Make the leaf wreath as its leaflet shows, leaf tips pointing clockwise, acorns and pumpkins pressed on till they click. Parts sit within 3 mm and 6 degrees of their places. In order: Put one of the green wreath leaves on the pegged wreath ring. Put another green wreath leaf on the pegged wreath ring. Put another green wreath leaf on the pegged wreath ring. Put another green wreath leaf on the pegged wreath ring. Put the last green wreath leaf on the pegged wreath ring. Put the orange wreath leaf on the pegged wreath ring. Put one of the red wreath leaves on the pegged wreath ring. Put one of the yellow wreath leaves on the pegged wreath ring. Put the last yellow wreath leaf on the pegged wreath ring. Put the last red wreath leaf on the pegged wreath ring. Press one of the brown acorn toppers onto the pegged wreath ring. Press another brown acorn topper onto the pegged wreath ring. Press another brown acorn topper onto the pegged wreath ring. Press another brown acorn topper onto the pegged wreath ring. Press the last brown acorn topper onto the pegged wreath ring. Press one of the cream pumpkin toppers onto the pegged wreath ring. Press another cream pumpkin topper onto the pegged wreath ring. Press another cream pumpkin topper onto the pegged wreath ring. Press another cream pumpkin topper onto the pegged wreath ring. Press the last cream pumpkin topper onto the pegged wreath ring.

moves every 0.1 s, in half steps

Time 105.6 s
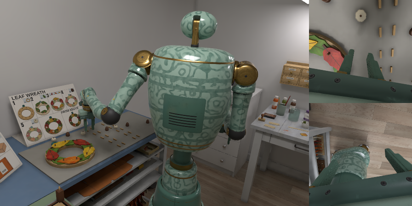C520 R616692606500600501597500475110e613637534 L414669579501600499586500552031e454618519

L555498597500504498500e480518551
L555500597e480516557
L556502595502504500500e483518564
L554510593e491520566
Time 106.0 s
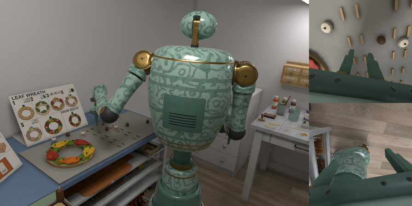C520 R616692606500600501597500475110e613637534 L426669599500600499587500549031e450622531

L550520584500504498500e499522566
L535530560500502498500
L519534533
L507522512
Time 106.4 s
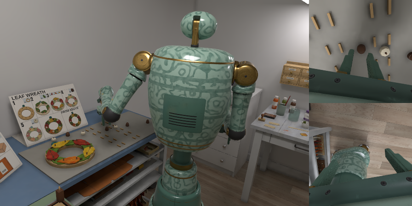C520 R616692606500600501597500475110e613637534 L432675611501600499587499549031e451626542

hold
hold
hold
L500500500
L500508500
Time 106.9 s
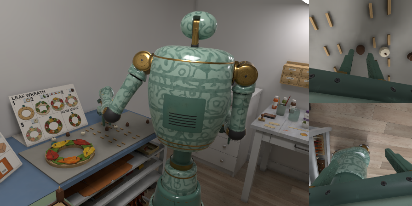C520 R616692606500600501597500475110e613637534 L432676611501600499587499548031e451626542

L500520500
L500526500
L500524500
L500518500
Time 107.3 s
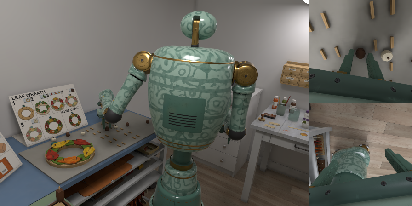C520 R616692606500600501597500475110e613637534 L432681611501600499587499548031e453627542

hold
L500502500
hold
L500500498500500500492
hold
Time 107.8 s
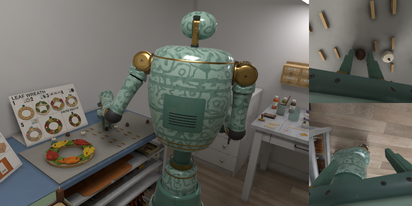C520 R616692606500600501597500475110e613637534 L432682611501600499587499548030e453627542

hold
L500500500500500500492
hold
hold
hold
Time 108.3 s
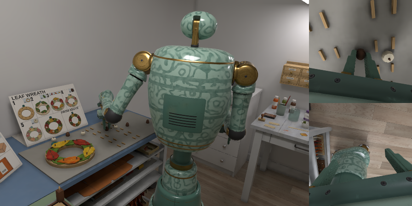C520 R616692606500600501597500475110e613637534 L432682611501600499587499548021e453627542

L500500500500500500492
hold
hold
L500480500500500500490
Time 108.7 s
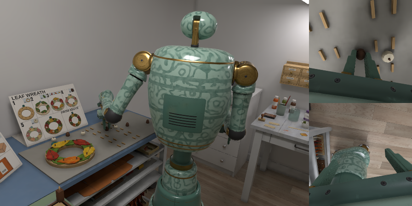C520 R616692606500600501597500475110e613637534 L432682611501600499587499548020e453627542

L499458498
L494438482e484486482
L488428462e479478466
L480438436e485472443
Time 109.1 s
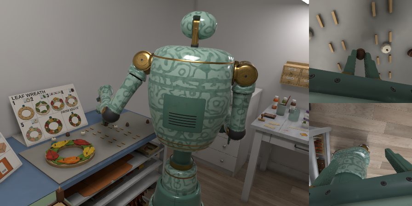C520 R616692607500600501597500475110e613637534 L431670607501600500587499549020e450624538

L474458416e496472427
L469480402e516478422
L468492398e530482423
L466498398e537484429
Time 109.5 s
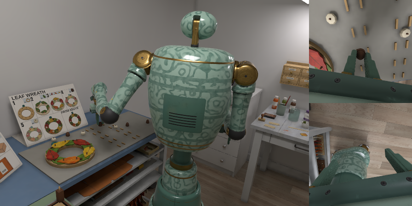C520 R616692606500600501597500475110e613637534 L425664588501600500587499549020e453619523

L466500398e540484435
L466502398e540484442
L466504398e541484448
L469510402e543488459
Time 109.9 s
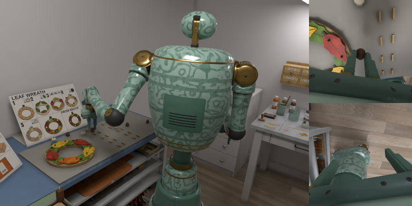C520 R616692606500600501597500475110e613637534 L418665567502600500587499549020e461616511

L472518411e540494470
L480528438
L489532467
L496520489
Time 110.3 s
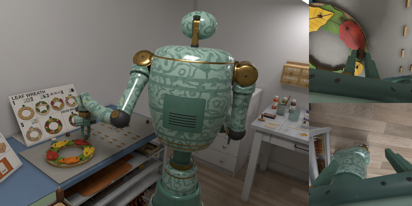C520 R616692606500600501597500475110e613637534 L414670554502600500587499549020e467616507

hold
hold
L500502500
L500504500
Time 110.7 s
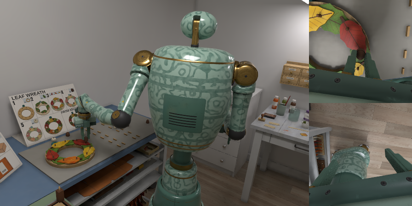C520 R616692606500600501597500475110e613637534 L414671553501600500587499549020e468616507

L500506500
L502508500500500502500
L502514500
L500516500
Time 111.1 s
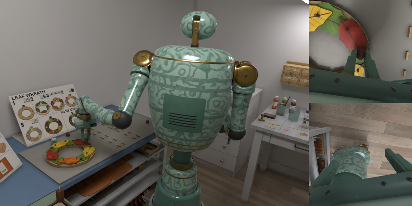C520 R616692606500600501597500475110e613637534 L414673553500600499587500549020e469617508

L500510500
hold
L500502500
hold
L500504500
L500512500
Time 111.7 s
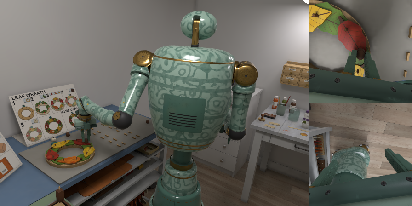C520 R616692606500600501597500475110e613637534 L414674553500600499587500549020e469618508

L500520500
L500524500
L500520500500500498500
L500506500e505506503
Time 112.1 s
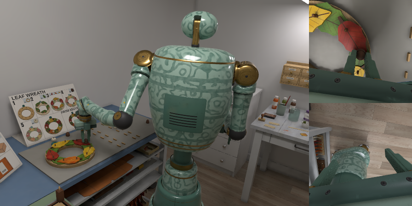C520 R616692606500600501597500475110e613637534 L414675553500600500587500549020e469618509

L500494500
L500492500
hold
L502494500
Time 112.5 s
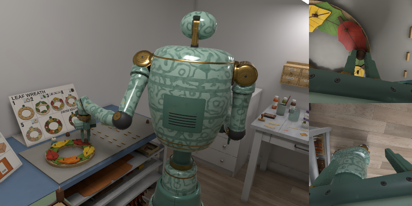C520 R616692606500600501597500475110e613637534 L414674553501600500587500549020e469618509

hold
hold
hold
L500502500
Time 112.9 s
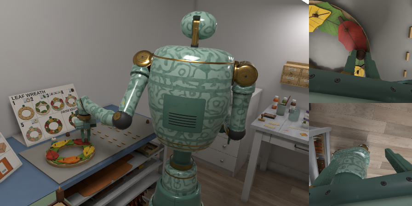C520 R616692606500600501597500475110e613637534 L414674553501600500587500549020e469618508

L500504500
hold
L500500498500500500511
hold
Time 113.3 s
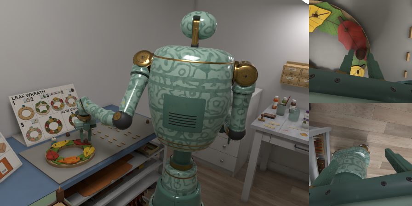C520 R616692606500600501597500475110e613637534 L414674553501600500587499549031e469618509

hold
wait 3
L501476504
L503454513
L512450544e471488501
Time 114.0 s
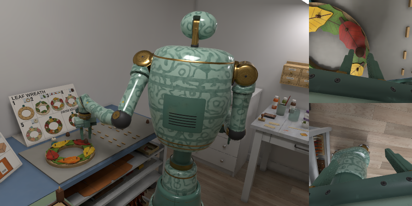C520 R616692606500600501597500475110e613637534 L414670555501600500587500549031e468616507

L521462579e460500521
L525478602e450508540
L526490609e447512551
L528496609e451516560
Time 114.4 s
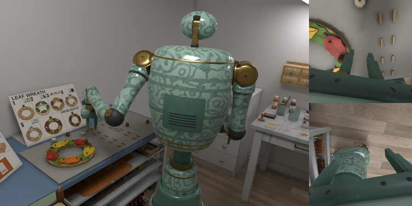C520 R616692606500600501597500475110e613637534 L419665573501600499587500549031e458617514

L528498609e453516569
L528498609e456514574
L528498609e459512581
L528498609e464510584
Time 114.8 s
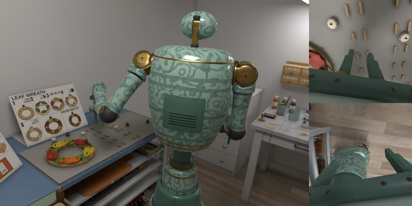C520 R616692606500600501597500475110e613637534 L424664596501600499587500549031e449620530

L528498609e471508590
L528498609e476506593
L528498609e483504597
L528498609e493502599
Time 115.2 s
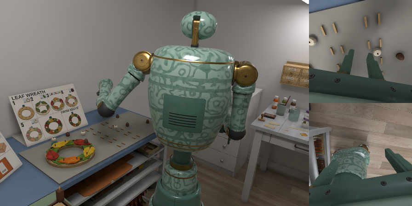C520 R616692606500600501597500475110e613637534 L430664619501600499587500549031e443621550

L528498609e501500601
L528498609e509498603
L530498610e517496603
L528502609e527492603
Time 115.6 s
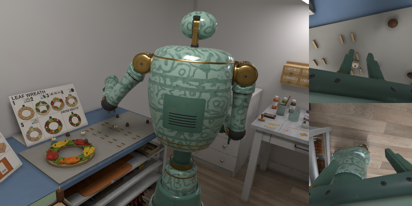C520 R616692606500600501597500475110e613637534 L436664642501600498587500549031e444621572

L528508607
L526524599
L525542586
L517550557
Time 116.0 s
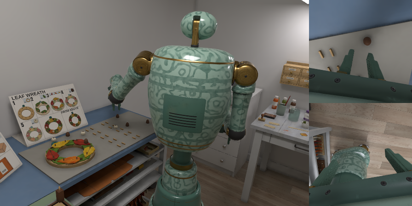C520 R616692606500600501597500475110e613637534 L441669662501600498587500549031e451617592

L510546529
L504528507
L502512500
L502502500502502500500
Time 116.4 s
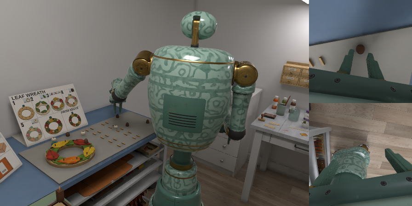C520 R616692606500600501597500475110e613637534 L442675666501600499588500548031e454616596

hold
L502502499
L500514498
L498526500
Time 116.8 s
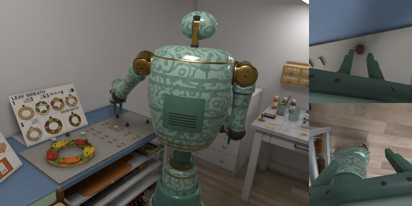C520 R616692606500600501597500475110e613637534 L442677666500600499588500548031e454616595

L500528500
L500522500
L500512500
L500504500
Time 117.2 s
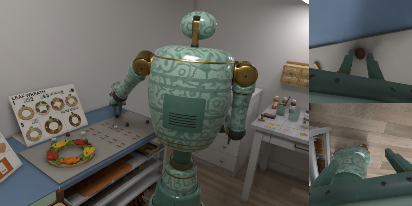C520 R616692606500600501597500475110e613637534 L442682666500600499588500548031e455616596

hold
hold
L500500500500500500492
hold
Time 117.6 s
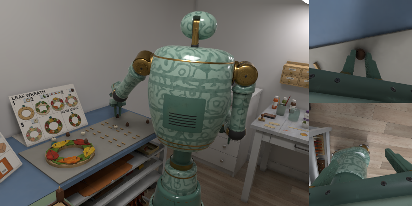C520 R616692606500600501597500475110e613637534 L442682666500600499588500548023e455616596

L500500498500500500492
hold
hold
L500500500
